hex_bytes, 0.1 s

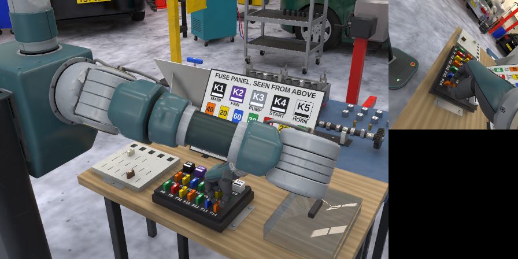R 38 686 872, -1 100 1, -79 -1 61, 2, tips 15 36 123, 16 60 126, 7 45 63, -10 43 56, -21 42 51. Base. Camera 1610, -2 47 88, 100 4 0

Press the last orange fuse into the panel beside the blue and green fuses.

8038057AC800800800F0C80080080080080080080080381D8007EC8108067F881B800800800
